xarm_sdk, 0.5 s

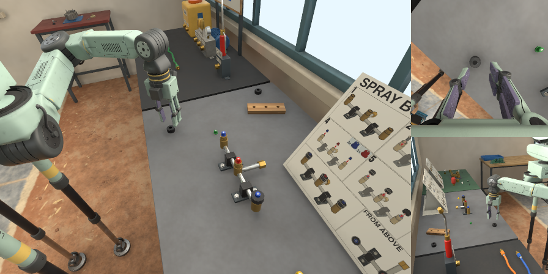R 557 144 869, 0 0 -100, 83 -56 0, 42. Base. Camera 575 -465 1313, 12 73 -68, 97 -23 -8
arm.set_servo_cartesian([557.3, 143.6, 868.9, 179.7, 0.2, 55.9])
arm.set_gripper_position(300)
base.move(0.0, 0.0, 0.0)

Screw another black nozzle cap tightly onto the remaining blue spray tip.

arm.set_servo_cartesian([551.4, 157.1, 847.4, 179.8, 0.2, 59.6])
base.move(-0.1, -0.2, 0.0)
